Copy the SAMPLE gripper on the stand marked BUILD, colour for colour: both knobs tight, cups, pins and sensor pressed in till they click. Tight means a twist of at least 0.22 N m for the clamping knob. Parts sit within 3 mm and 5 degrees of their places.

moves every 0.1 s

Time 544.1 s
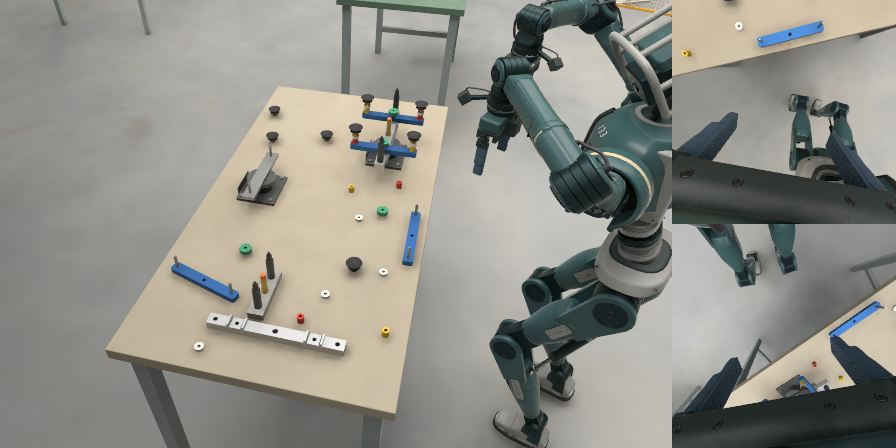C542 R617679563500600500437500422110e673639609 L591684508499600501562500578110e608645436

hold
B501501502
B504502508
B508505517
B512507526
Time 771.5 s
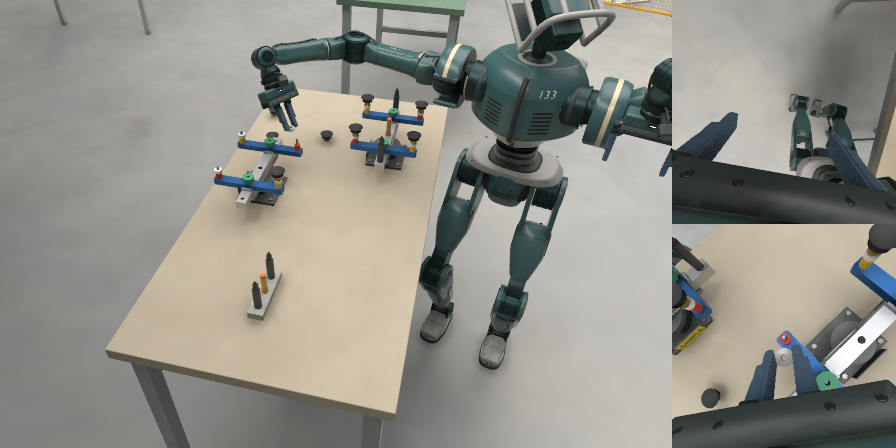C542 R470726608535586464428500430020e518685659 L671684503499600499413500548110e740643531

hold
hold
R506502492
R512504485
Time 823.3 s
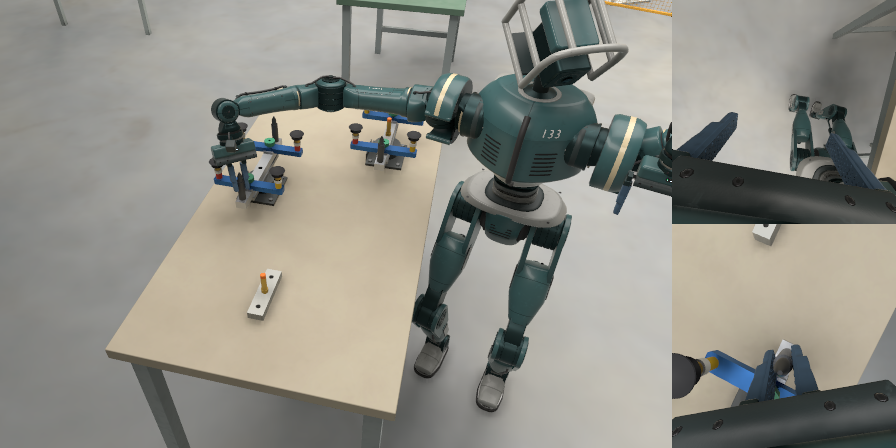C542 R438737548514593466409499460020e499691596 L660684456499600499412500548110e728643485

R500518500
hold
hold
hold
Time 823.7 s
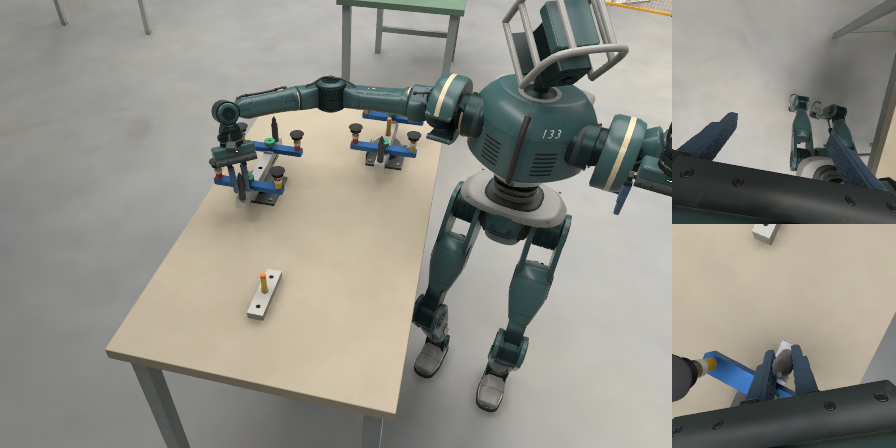C542 R438738548514593466409499460019e499691595 L660685456499600499412499548110e728643485

R500505500
R500498500
R500496501
R500496501
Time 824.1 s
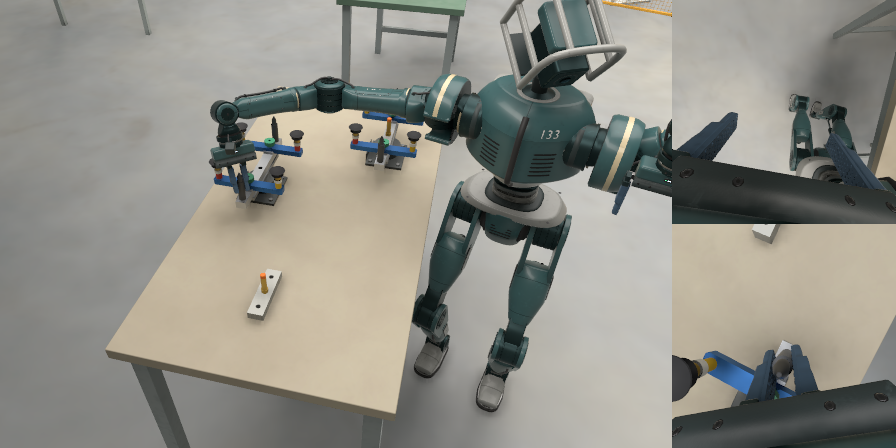C542 R438738548515593467409500459019e499691595 L659684456499600499412500548110e728643485

hold
hold
R500496501500500500520
hold
hold
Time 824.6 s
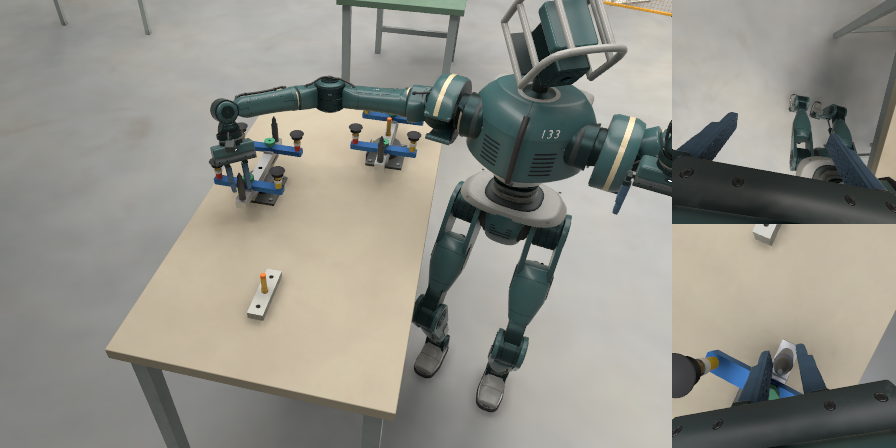C542 R438737548515593467409500460034e499691595 L660684456499600499412500548110e728643485

hold
R500499499500500500500
R500485499
R501470498
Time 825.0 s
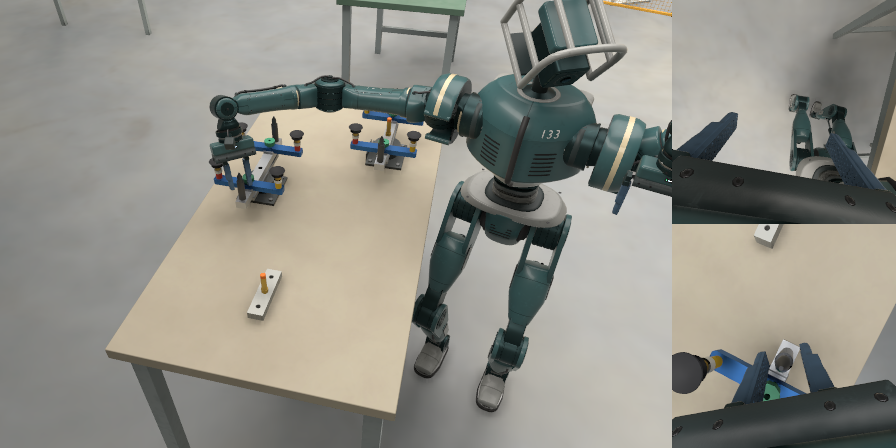C542 R438733548515593467409500460039e499691595 L660684456499600499412500548110e728643485

R503467492
R505473483
R508487471
R511500461e496500488
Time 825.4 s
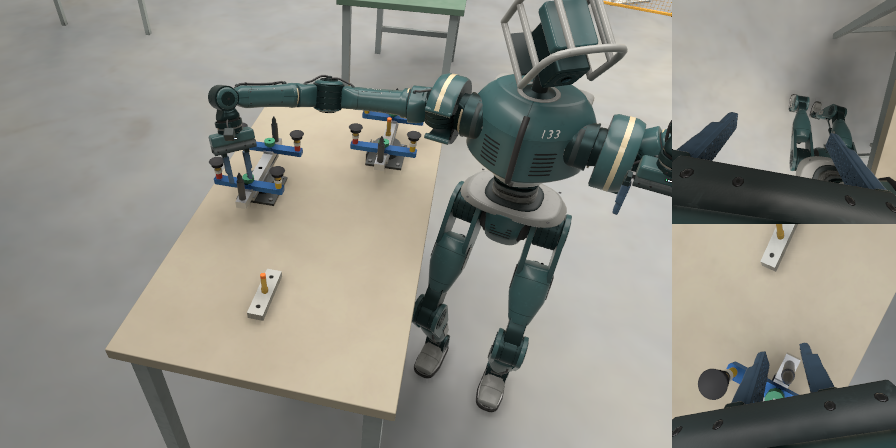C542 R440724541515593467409500459039e498689591 L660684456499600499412500548110e728643485

R513509454e497501486
R514512451500500501500
R515514450
R515514451
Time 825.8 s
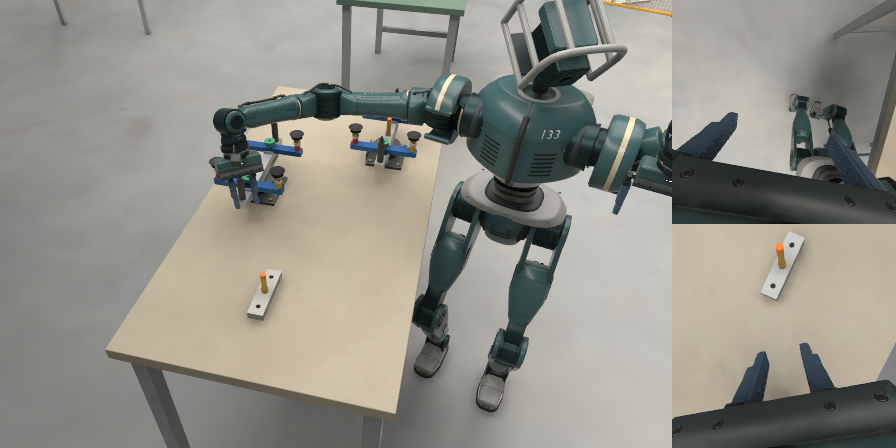C542 R446729521514594468409500459039e496691584 L660684456499600499412500548110e728643485

R514513451500500500500
R514513450
R514513450
R515513451
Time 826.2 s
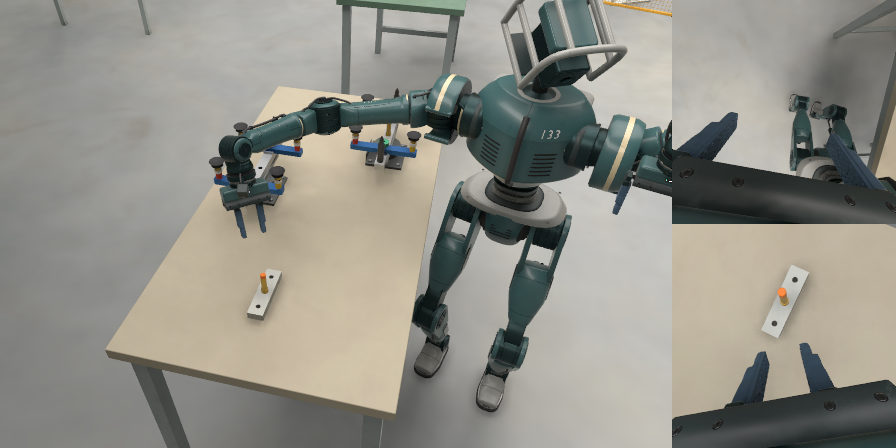C542 R453735497514594468409500459039e496694571 L660684456499600499412500548110e728643485

R514513452
R514513453
R512510459501500501500
R509507469
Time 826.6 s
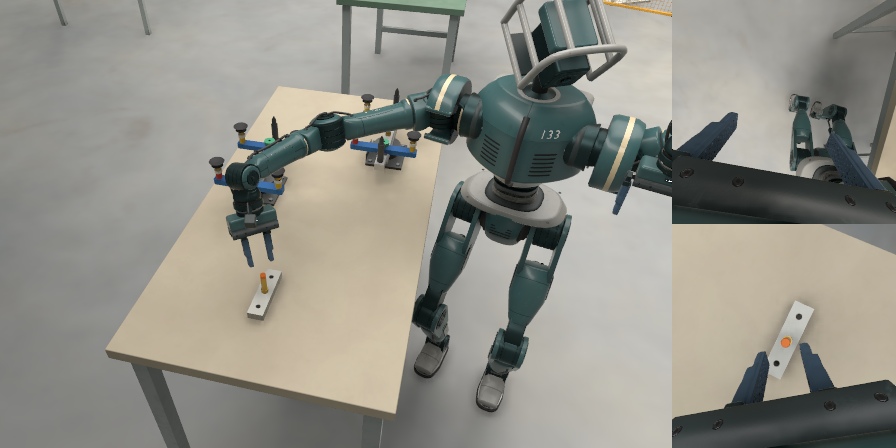C542 R458740479514594469409500459039e498696555 L660684456499600499412500548110e728643485

R504504483
hold
hold
hold
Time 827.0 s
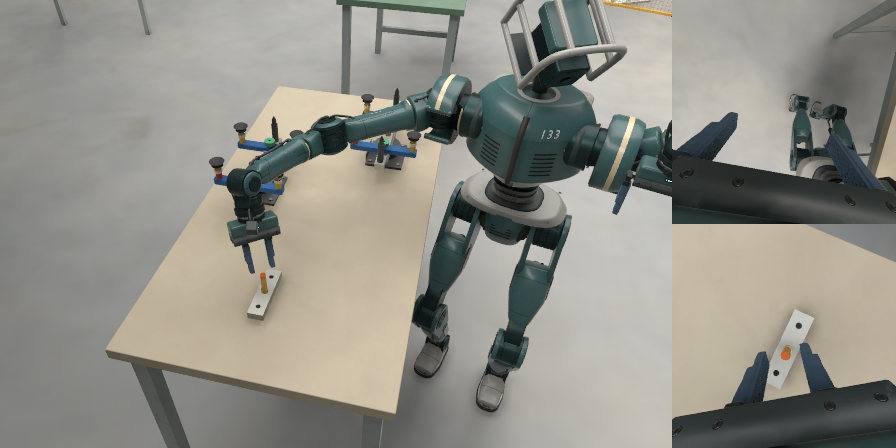C542 R459740476514594469409500460039e499696551 L660684456499600499412500548110e728643485

R500510500
R501521500
R501528500
R500528500
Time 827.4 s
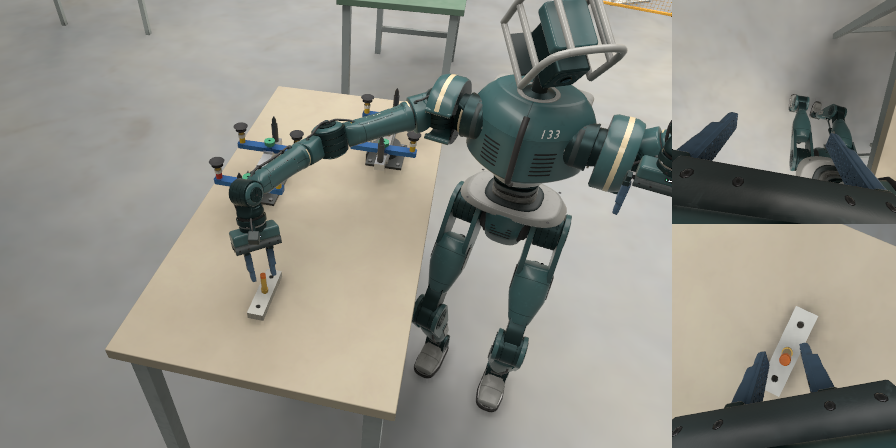C542 R459749476514594469409500459039e499699551 L660684456499600499412500548110e728643485

R500523500
R500516500
R500508500
hold
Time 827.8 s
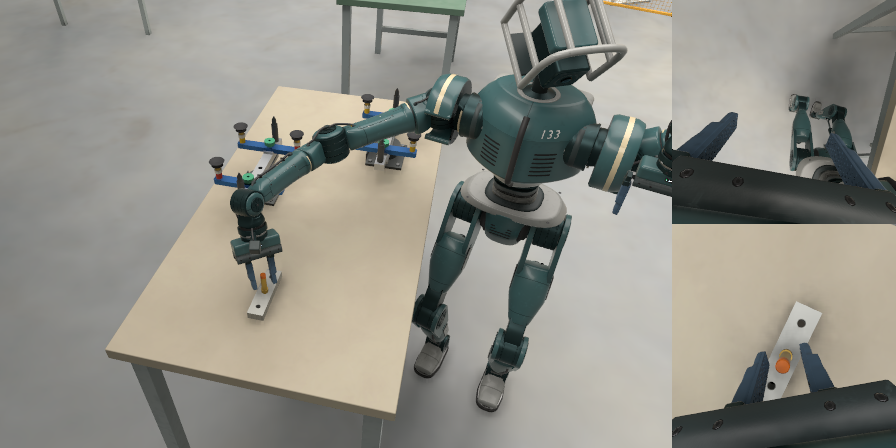C542 R459755476514594469409500459039e500702550 L660684456499600499412500548110e728643485

hold
hold
R500500500500500500461
hold
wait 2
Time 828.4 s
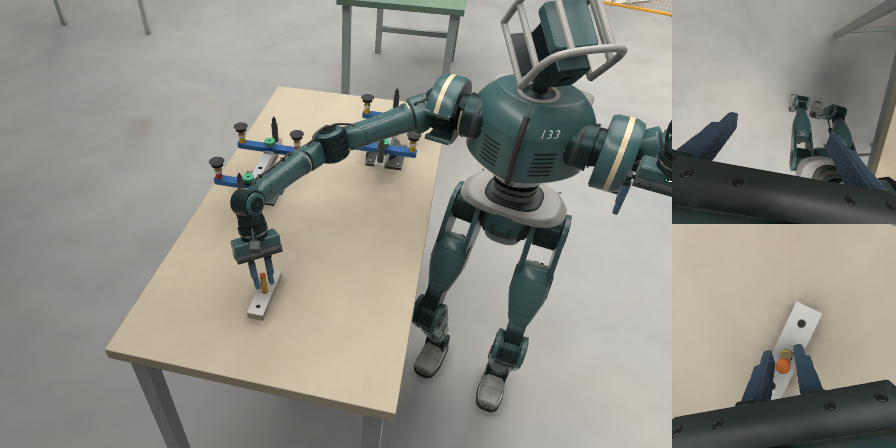C542 R459755476514594469409500459021e500702550 L660684456499600499412500548110e728643485

hold
hold
R500498501
R499485503e498491507
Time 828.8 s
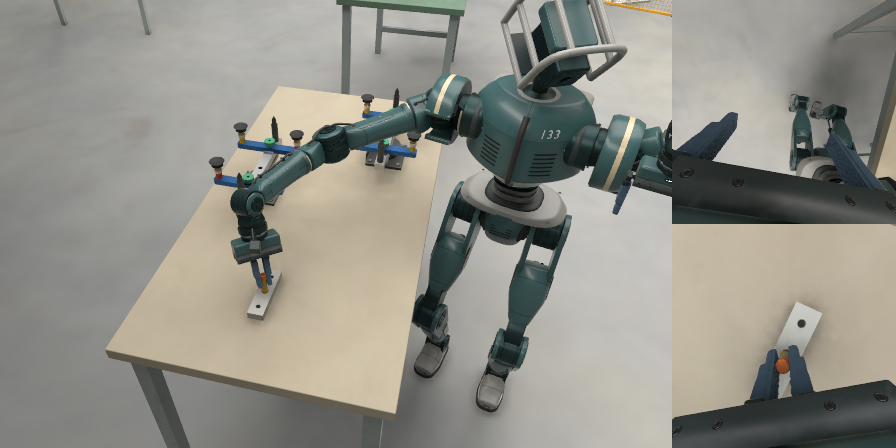C542 R459755476514594469409500459013e500702551 L660684456499600499412500548110e728643485

R498472508
R497468522
R496472535
R494476546
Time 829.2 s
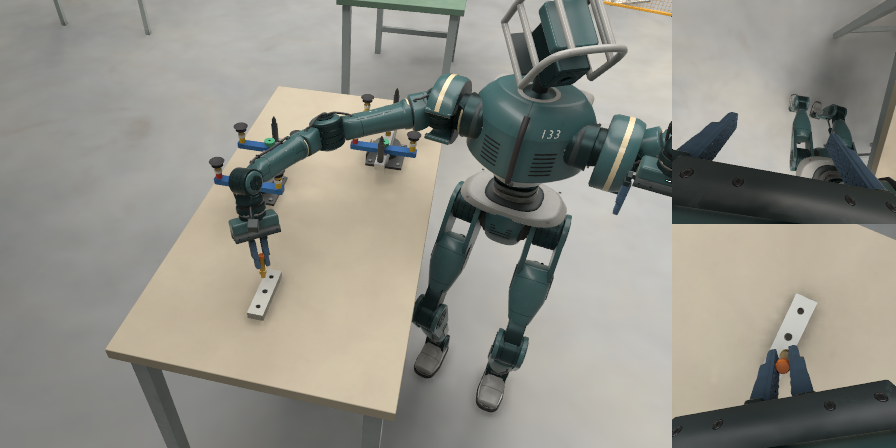C542 R458743484513594469409499460013e497697560 L660684456499600499412500548110e728643485

R493479550500500499500
R493479551
R494479551
R494478552
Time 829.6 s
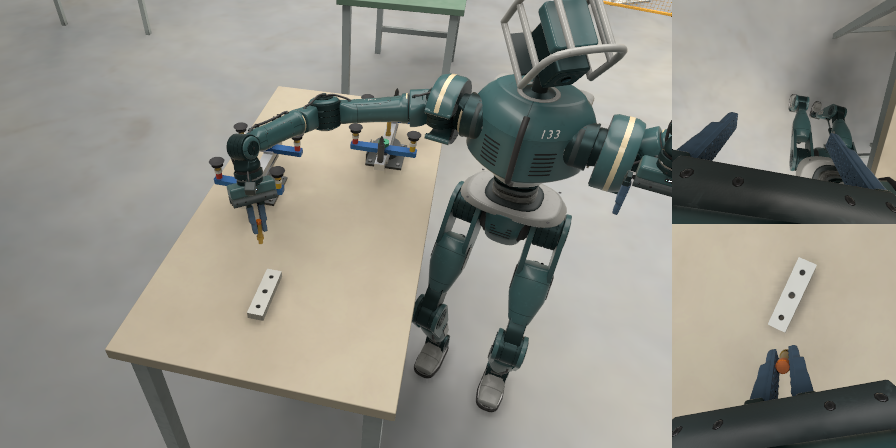C542 R455734506513594468408499460013e496694579 L660684456499600499412500548110e728643485

R493478551
R493478551
R493479551
R493479551
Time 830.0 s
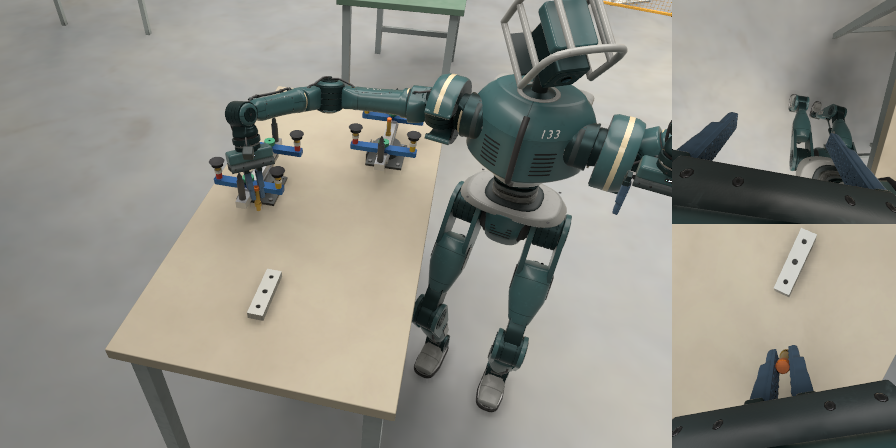C542 R452725528514594468409500460013e499690595 L660684456499600499412500548110e728643485

R493479551
R493482552
R493487553
R493496554
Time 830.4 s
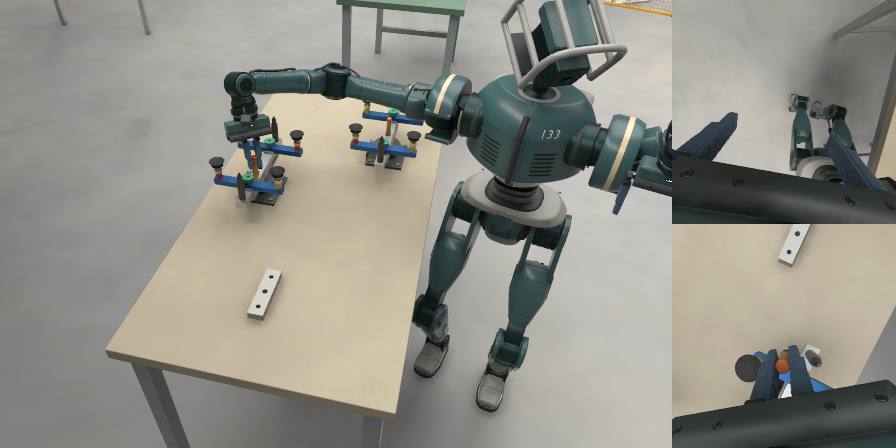C542 R449717550514594468409499459013e503686606 L660684456499600499412500548110e728643485

R493504554
R493511554e512496522
R493516553
R493521551
